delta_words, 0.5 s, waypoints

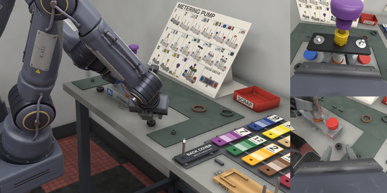R 35 571 1113, 10 71 70, 99 0 -15, 46. L -25 531 1287, 66 57 49, 60 0 -80, 40. Base. Camera 620, 1 42 91, 100 -3 0

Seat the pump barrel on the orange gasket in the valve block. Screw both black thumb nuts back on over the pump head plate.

R right 0 L down 4 tipaway 0 open 15 B500500500
